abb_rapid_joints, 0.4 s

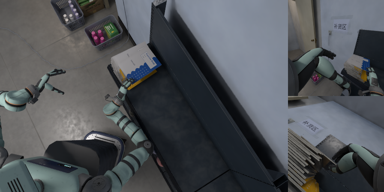R joints 44 39 -66 96 -18 -109 134, 572 -210 90, 87 -39 -31, 29 -13 95, 18, tips 13 24 105, 18 54 105, 4 55 105. L joints 57 52 -26 133 77 -95 135, 438 72 282, 25 -75 -62, -97 -24 -10, 81, tips 13 10 103, 18 -89 104, 3 -89 105. Torso joints 396. Camera 296 -357 1182, 19 5 -98, 26 -97 0
T_ROB_R: MoveAbsJ [44.3,38.6,-65.6,96.4,-18.1,-109.5,134.2], vmax, fine, tool0;
T_ROB_R: g_MoveTo 17.7;
T_ROB_R: Set_thumb [12.9,24.1,104.6];
T_ROB_R: Set_index [17.7,54.2,105.4];
T_ROB_R: Set_middle [3.5,54.6,105.5];
T_ROB_L: MoveAbsJ [57.0,51.8,-26.0,133.3,77.2,-95.0,134.9], vmax, fine, tool0;
T_ROB_L: g_MoveTo 80.6;
T_ROB_L: Set_thumb [12.7,10.2,103.3];
T_ROB_L: Set_index [17.8,-89.0,104.3];
T_ROB_L: Set_middle [3.4,-89.5,105.3];
Set_torso [396.3];

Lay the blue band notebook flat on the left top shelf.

T_ROB_R: MoveAbsJ [45.9,38.5,-65.7,92.6,-18.2,-106.3,135.0], vmax, fine, tool0;
T_ROB_R: g_MoveTo 3.6;
T_ROB_R: Set_thumb [13.0,31.5,104.6];
T_ROB_R: Set_index [17.7,46.3,105.5];
T_ROB_R: Set_middle [3.5,45.8,105.6];
T_ROB_L: MoveAbsJ [56.8,51.9,-25.9,133.5,77.1,-95.0,134.9], vmax, fine, tool0;
Set_torso [397.2];
